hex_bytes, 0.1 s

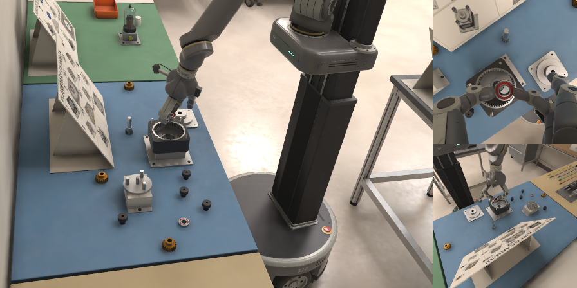R -38 911 1361, -22 97 12, 38 -3 92, 33, tips 0 -30 158, 30 95 176, 0 26 160, -30 97 176. Base. Camera 1044, 7 59 80, 99 -12 0

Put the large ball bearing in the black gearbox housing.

7D17BA8598168277A8E25800800800800800800800800800800800800800800800
